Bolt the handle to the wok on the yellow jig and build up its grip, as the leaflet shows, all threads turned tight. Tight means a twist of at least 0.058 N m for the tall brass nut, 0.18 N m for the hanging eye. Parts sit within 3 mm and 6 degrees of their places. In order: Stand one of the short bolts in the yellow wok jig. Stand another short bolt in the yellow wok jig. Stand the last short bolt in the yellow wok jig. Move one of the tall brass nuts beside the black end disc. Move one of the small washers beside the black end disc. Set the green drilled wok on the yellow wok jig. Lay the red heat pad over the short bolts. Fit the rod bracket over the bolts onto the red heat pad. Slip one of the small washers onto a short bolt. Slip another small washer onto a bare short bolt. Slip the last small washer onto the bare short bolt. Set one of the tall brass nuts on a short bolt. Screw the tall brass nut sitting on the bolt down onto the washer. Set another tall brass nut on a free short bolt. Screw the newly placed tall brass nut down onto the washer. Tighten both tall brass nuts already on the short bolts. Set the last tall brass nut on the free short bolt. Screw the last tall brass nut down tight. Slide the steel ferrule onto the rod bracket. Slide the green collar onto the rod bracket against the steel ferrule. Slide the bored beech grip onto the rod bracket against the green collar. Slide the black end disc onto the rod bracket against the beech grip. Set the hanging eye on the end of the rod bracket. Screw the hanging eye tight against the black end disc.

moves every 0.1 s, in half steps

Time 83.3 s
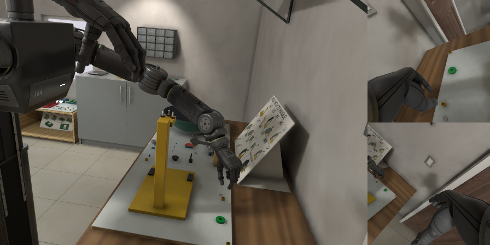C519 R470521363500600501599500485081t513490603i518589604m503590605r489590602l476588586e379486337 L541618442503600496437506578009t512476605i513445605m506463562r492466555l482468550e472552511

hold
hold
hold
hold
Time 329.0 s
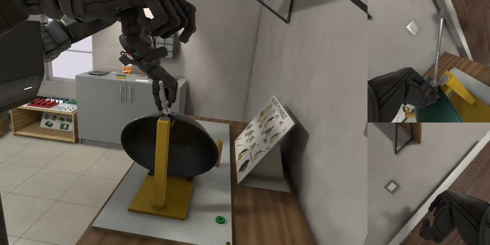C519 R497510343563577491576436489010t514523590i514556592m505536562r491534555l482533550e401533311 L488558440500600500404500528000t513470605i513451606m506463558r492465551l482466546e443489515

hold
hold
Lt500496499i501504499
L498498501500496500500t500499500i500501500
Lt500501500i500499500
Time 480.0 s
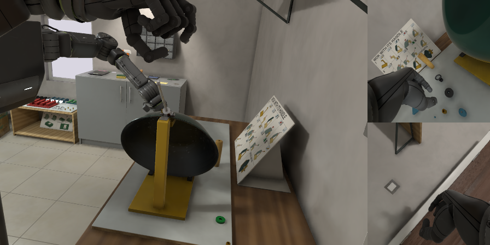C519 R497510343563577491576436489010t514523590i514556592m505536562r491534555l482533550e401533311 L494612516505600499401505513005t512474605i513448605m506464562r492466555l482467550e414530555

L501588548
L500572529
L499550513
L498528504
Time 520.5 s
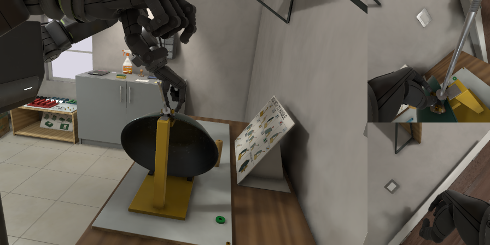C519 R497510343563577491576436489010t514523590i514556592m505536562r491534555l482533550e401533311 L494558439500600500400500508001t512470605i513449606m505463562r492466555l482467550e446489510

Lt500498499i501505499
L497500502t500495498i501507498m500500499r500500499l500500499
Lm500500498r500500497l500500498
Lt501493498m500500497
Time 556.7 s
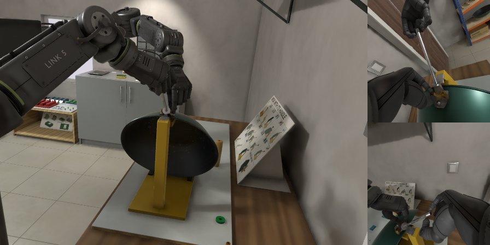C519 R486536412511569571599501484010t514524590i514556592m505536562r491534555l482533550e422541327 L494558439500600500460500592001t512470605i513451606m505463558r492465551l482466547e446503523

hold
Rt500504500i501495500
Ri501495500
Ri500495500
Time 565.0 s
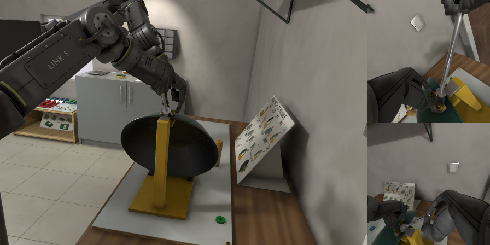C519 R488536412511569571599501484000t514530590i515546592m505537556r492535550l482534545e423542328 L494558440499600500402499520006t511474605i513447606m505463559r492466553l482466547e445488510

Lt501500500
Lm500500502r500500502l500500502
L498498501
hold
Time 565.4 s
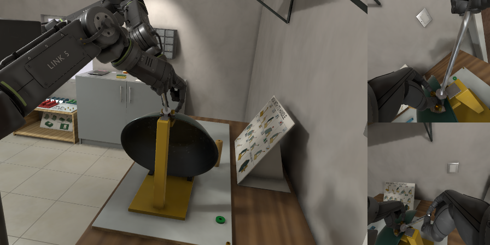C519 R488536412511569571599501484000t514530590i515546592m505537556r492535550l482534545e423542328 L494558440500600500400500508006t512474605i513447605m505463561r492467554l482467549e445487509

Lt500493499i500505500m500500501l501500501
L497500499m500500501
Li500505500
Lt501499499i501503499
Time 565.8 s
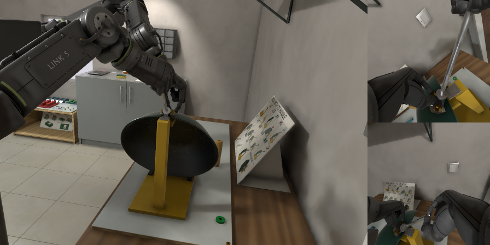C519 R488536412511569571599501484000t514530590i515546592m505537556r492535550l482534545e423542328 L494558440500600500400500508001t512470604i513450606m505463562r492466555l483467550e445487509

Lt501495498i501507497m500500499
Lt502490497i502511496m500500497r500500498l500500498
Lt501488496i502512495
L497500499i502511496m500500497r500500497
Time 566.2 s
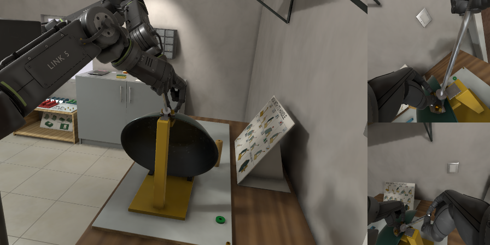C519 R488536412511569571599501484000t514530590i515546592m505537556r492535550l482534545e423542328 L494558440500600500400500508000t512469604i513451605m505463560r492467554l482467548e445487509

L498502501500516500500m500500497l500500498
L498502501500544500500r499500498e494514531
Re501494497 L498500501500570500500m500500497r499500498l500500498
L498500501500586500500
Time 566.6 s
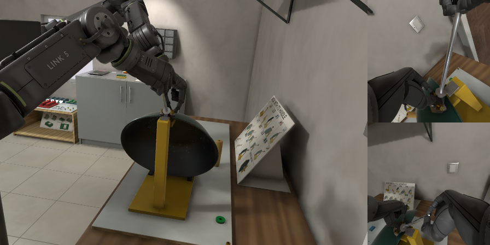C519 R487536412511569571599501484000t514530590i515546592m505537556r492535550l482534545e423542328 L494558439500600500404500528000t512469604i513451605m505463557r492467551l482467546e445489513

L498500501500592500500m500500498r500500498l500499498
L498500501499592498500t502490497m500500498r500499498
L498500501497592499500
L497500499497592499500i502512496m500499498r500499498l500499498
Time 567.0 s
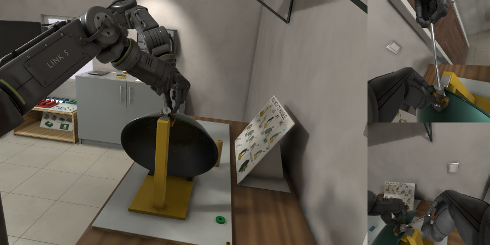C519 R488536412511569571599501484000t514530590i515546592m505537556r492535550l482534545e422541327 L494558439500600501431499573000t512469604i513451605m506463554r492466549l482466544e444496521

L497500499497576499500e516554513
L497500499497548499500
hold
Lt502489496r500499500
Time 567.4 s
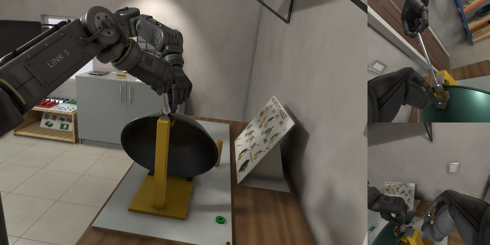C519 R488536412511569571599501484000t514530590i515546592m505537556r492535550l482534545e422541327 L495558439500600499459501591000t512469604i514451605m506462553r492466547l482465543e446503523

hold
hold
Lt501492497i501508497
L497498499502496499500t500497499i500503499
L497498499502494499500t500501500i500499500
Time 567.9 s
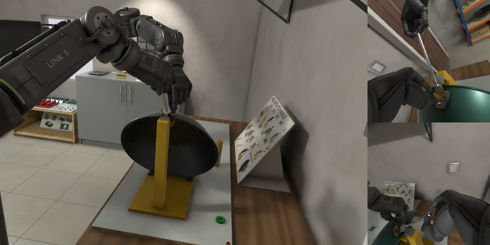C519 R488536412511569571599501484000t514530590i515546592m505537556r492535550l482534545e422541327 L494558439500600500460501591000t512469604i513451605m506462553r492465547l482465543e446503523

L497498499500488500500t500501500i500499500
L497498499501456502500t500502500i500498500
L496498501501422502500
L496496501500396500500e491440468
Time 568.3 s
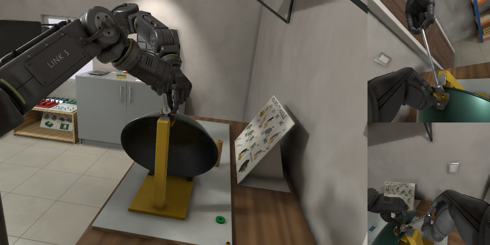C519 R488536412511570571599501484000t514530590i516546592m505537556r492535550l482534545e422541327 L494558439499600501441499581003t512471604i513449605m506462553r492465547l482465543e445498522

L496496501499386498500t501501500m500500501r500501501l500500501
L498498501499380498500i500501500
L500498500499386498500
L500498500501418497500
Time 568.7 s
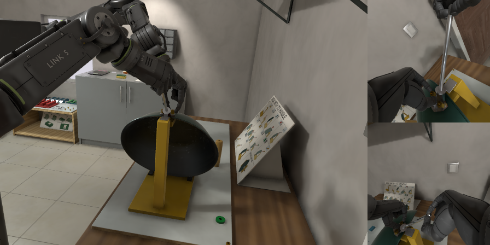C519 R488536412511569571599501484000t514530590i515546592m505537556r492535550l482534545e422541327 L494558440499600500404499527004t512472604i513448606m506462554r492466548l481465544e445490513

L499496498501456497500
Lm500500502r500500501l500500501
Lm500499503r500500503
Lt500501500m500501505r500501503l501502503
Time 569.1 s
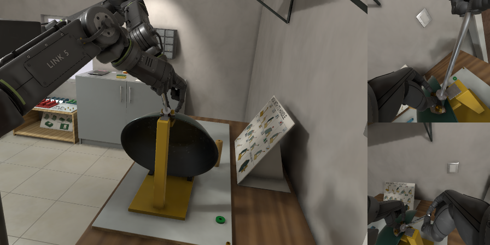C519 R488536412511569571599501484000t514530590i515546592m505537556r492535550l482534545e422541327 L494558439500600500400500508004t512472604i513449606m506462555r492466549l481465544e446489509

Li500499500m500500504r500502503l500501503
Lr500501503
Lm500500502r500500502l500500501
L497500499r500499503l501501503
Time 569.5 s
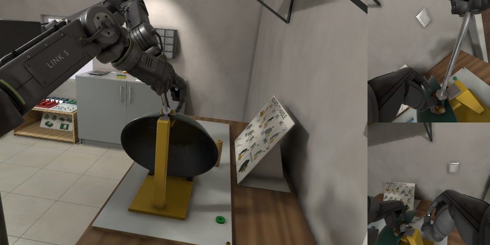C519 R488536412511569571599501484000t514530590i515546592m505537556r492535550l482534545e422541327 L494558439500600500400500508005t512473604i513448606m506462559r492467553l481466547e446489509

Rt502503498
Lm500500501
hold
Lm500500501
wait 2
Lt500496501i500505500m500501501
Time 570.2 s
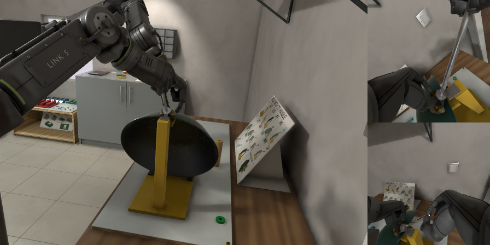C519 R488536412511569571599501484000t516530590i515546592m505537556r492535550l482534545e422541327 L494558439500600500400500508005t512473604i513448606m506463561r492467555l482467550e446489509

hold
Rt500503499i501497498 Lt500496500i500506500
Li500503499
Lt501494498i501507498r500500499l500500499
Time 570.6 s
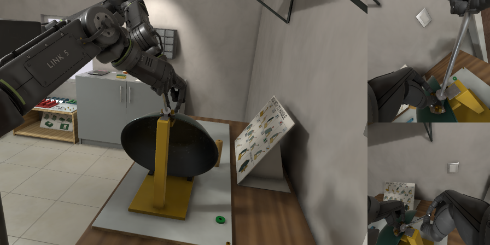C519 R488536412511569571599501484000t516530590i516546592m505537556r492535550l482534545e422541327 L494558439500600500400500508001t512471605i513451606m506464562r492467555l482467550e446489509

Lt501489496i502511495m500500497r500500498l500500498
Lt501487495i502513495r500500497
Ll501500498
L496500501t501488496m500500497r500500498l501499498
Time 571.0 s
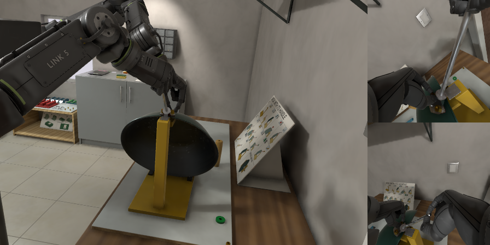C519 R488536412511569571599501484000t516530590i516546592m505537556r492535550l482534545e422541327 L494558439500600500400500508000t512469604i513452605m506463559r492467553l482467548e446489509

Lr500500498
L498502501500516500500m500500497r500500498l500500498
L498500501500544500500e494512531
L498500501500570500500m500500497r500500498l500500498
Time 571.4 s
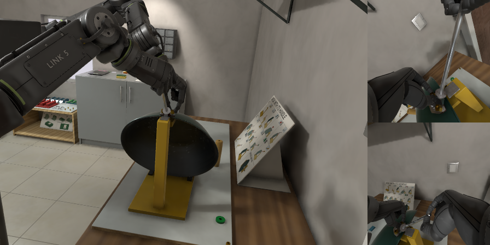C519 R488536411511569571599501484000t516530590i516546592m505537556r492535550l482534545e422541327 L494558439500600501401500517000t512469604i513452605m506463556r492467551l482467546e446489511

L497500502500586500500
L498500501497590499500
L498500501497592499500m500499498r500499498l500499499
L497500499497592499500
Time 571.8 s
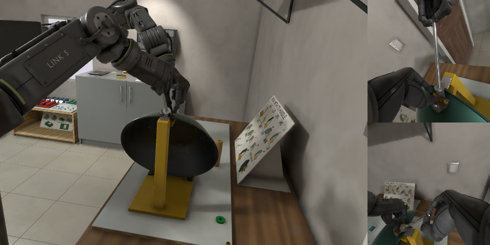C519 R488536412511569571599501484000t516530590i516546592m505537556r492535550l482534545e422541327 L494558439500600500427499568000t512469604i513452606m506463554r492466549l482466544e444495520

L497500499499592498500e512556521
L497500499499576498500
L497498499497548499500r499499499l500499499
hold
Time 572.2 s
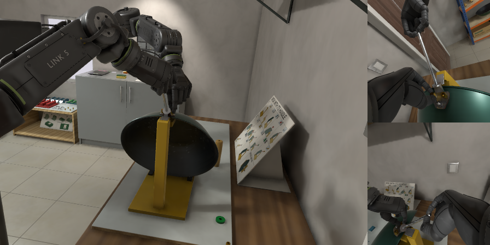C519 R488536412511569571599501484000t516530590i516546592m505537556r492535550l482534545e422541327 L494558439500600500459500591000t512469604i513452606m506462553r492465547l482465543e446503523

hold
L497500499
hold
Lt502491497i502510496r500499500
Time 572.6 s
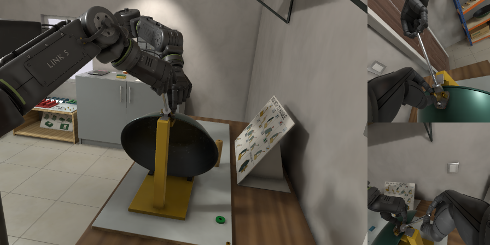C519 R488536412511569571599501484000t516530590i516546592m505537556r492535550l482534545e422541327 L494558439500600499460501592000t512469604i513452606m506462553r491465547l482465543e446504523

Lt500497499i500503499
Rt499503499 L497498499502498499500t500501500i500499500r500501500
L497498499502494499500t500501500i500499500r500501500
L497496499500488500500t500502500i500498500
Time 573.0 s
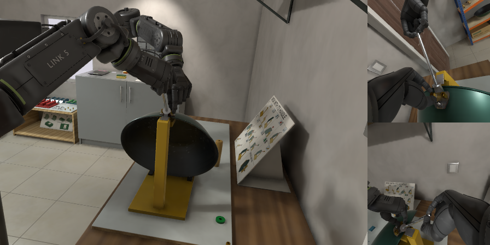C519 R488536412511569571599501484000t515530590i516546592m505537556r492535550l482534545e422541327 L494558439500600500458500591002t512471604i513450606m506462553r492465547l482465543e446504523

L498496501500456500500t500502500i500498500
L498498501501422502500
L496498501501396502500m500500502r500500501l500500501
L494498499500384500500m500502503r500501505l500502502e501444454
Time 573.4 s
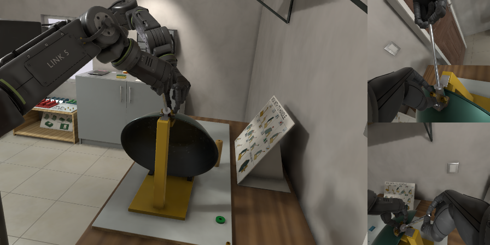C519 R488536412511569571599501484000t515530590i516546592m505537556r492535550l482534545e422541327 L494558439499600501424499564005t512473604i513448606m506462554r492465548l482465543e444496521

L497496499499380498500m500502504l500501502
L500496500499386496500
L500496500499418496500l500500501
Lm500500502r500500501l500500501
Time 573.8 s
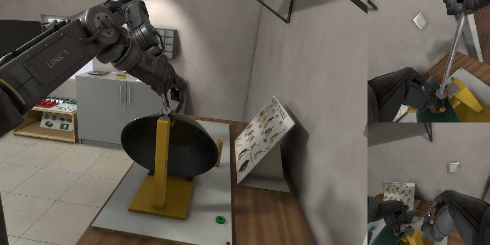C519 R488536411511569571599501484000t515530590i516546592m505537556r492535550l482534545e422541327 L494558439500600500401500511004t512473604i513448606m506464557r492466552l481466545e446490511

Lr500500502l500500501
L498498501500496500500l500500501
Lm499500502r500500502l501502503
hold
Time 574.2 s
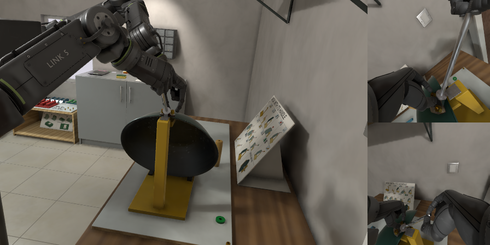C519 R488536412511569571599501484000t515530590i516546592m505537556r492535550l482534545e422541327 L494558439500600500400500508004t512473604i513448606m505464559r492466554l482467548e446489510

L496500501t501495500i501506500m499499504r500500502l501501503
L496502501m500499503
Li500507500
L498502501t500499500i500505499
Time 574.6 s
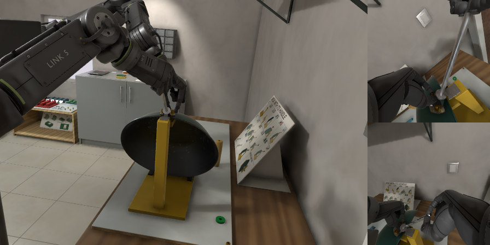C519 R488536412511569571599501484000t515530590i516546592m505537556r492535550l482534545e422541327 L494558439500600500400500508000t512470605i513450607m505464562r492466556l482467550e446489510

L498502501500516500500t500494498i501509497m500500499r500500499
L498502501500544500500t501490496i502514494m500500497r500500497l500500498e494514531
L496502501500572500500t501487495i502513494
L496502501500586500500m500500497l501500498
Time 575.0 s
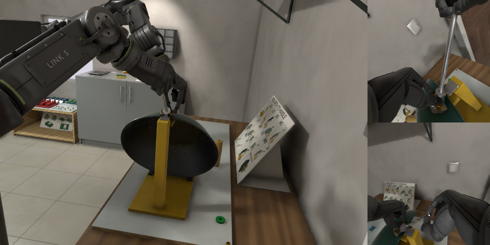C519 R488536412511569571599501484000t515530590i516546592m505537556r492535550l482534545e422541327 L494558439500600500406500533000t512469604i513452606m505463560r492467553l482467548e445491514

L497500502500592500500m500500497r500500498l501499498
L498500501500592500500r500500498
L498498501499594498500
L497498499497594499500t501490497m500500497r500500498l500500498
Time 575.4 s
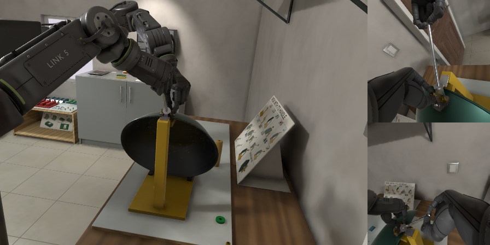C519 R488536412511569571599501484000t515530590i516546592m505537556r492535550l482534545e422541327 L494558439500600501436499577000t512469604i513451606m505463557r492466551l483466546e445498521

L497498499497578499500e512548511
L497500499497548499500
Lt502489496m500500498r500500498l500500498
L497498499
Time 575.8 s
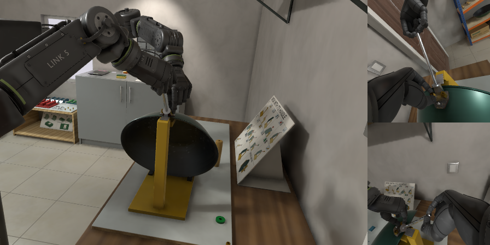C519 R488536412511569571599501484000t515530590i516546592m505537556r492535550l482534545e422541327 L494558439500600500460500592000t512470604i513452606m505463554r492467549l482467544e446504523

hold
Lm500499499r500499499l500499499
Lt501491497i502510496l500499500
L497498499500498500500t500497499i500503499m500500499
Lt500501500i500499500m500501501r500501501l500501500
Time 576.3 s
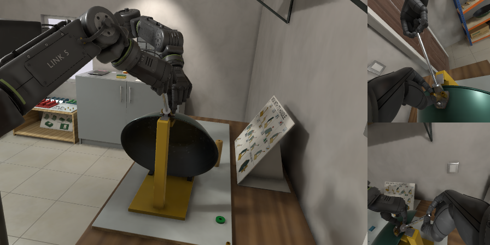C519 R488536412511569571599501484000t515530590i516546592m505537556r492535550l482534545e422541327 L494558439500600500460500591001t512470604i513451606m505462553r492466548l482466543e446504523

L496498501500496500500t500501500i500499500l500501500
L497496499500488500500t500502500i500498500
L498498501502456499500t500502500i500498500
L498498501502420499500
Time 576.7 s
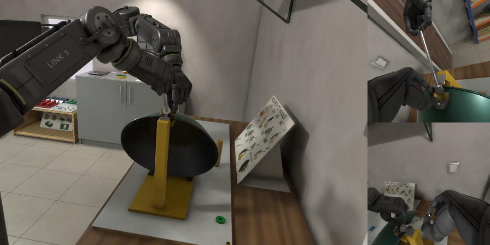C519 R488536412511570571599501484000t515530590i516546592m505537556r492535550l482534545e422541327 L494558439500600501447499585004t512472604i513449606m505463554r492467549l482467543e445502523

L496498501500396500500m500500501r500500501l501500501
L494496499499384498500m500500502l500500502
L497496499499382498500r500500501e505440432
L499496498499386498500m500500502r500500501l500500501
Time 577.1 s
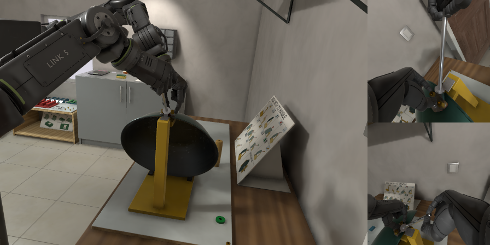C519 R488536412511569571599501484000t515530590i516546592m505537556r492535550l482534545e422541327 L494558440499600500406499535005t512473604i513447606m505463556r492467550l482467545e444491516

L500496500501418497500i499500499r500500501l501500501
Li500500499m500500502r500500501
L498498501501484497500m500500502r500500502l501501502
Ll500501502
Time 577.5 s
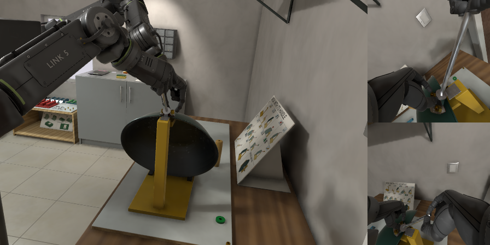C519 R488536412511569571599501484000t515530590i516546592m505537556r492535550l482534545e422541327 L494558439500600500400500508005t512473604i513448605m505463558r492467552l483467546e445487509

Lt501500500m500500502r500500502l500501502
Lr500500502
Lt500496500i500503500m500500504r500499503l500499503
Lt500496500
L497500502t500496500i500504500
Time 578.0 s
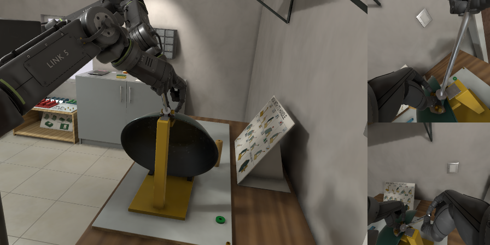C519 R488536412511569571599501484000t515530590i516546592m505537556r492535550l482534545e422541327 L494558439501600500400501508002t513471604i513449605m506464561r492467555l482467549e445487508

Li500504500
Lt500498499i500502499
L497500499t501493498i501506498m500500498r500500499l500500499
Lt501489496i502510496m500500497r500500497l500500498
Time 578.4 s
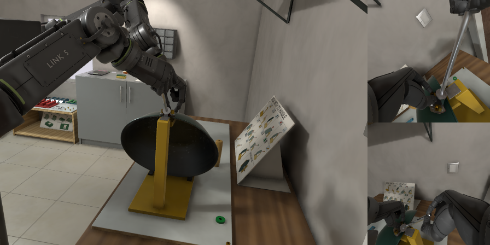C519 R488536412511569571599501484000t515530590i516546592m505537556r492535550l482534545e422541327 L494558439501600500400501508000t513470604i513450605m506463562r492466555l482467550e445487509

Li502511496
L498500501t501489496m500500497l501500498
L498502501t501490497m500500497r500500498l501500498
L498502501500516500500r500500498
